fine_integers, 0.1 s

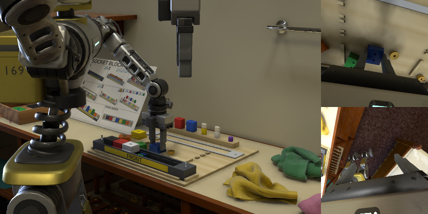R 313 -345 1229, 0 0 -100, 0 -100 0, 110. L 260 435 812, 0 0 -100, 73 -68 0, 38. Base. Camera 273 -1180 1361, 0 97 -24, 100 0 0
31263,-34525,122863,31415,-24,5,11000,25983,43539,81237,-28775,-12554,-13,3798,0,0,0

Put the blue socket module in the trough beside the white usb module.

31260,-34528,122863,31416,-24,5,11000,25981,43539,81592,-28773,-12552,-11,3298,-6,0,0
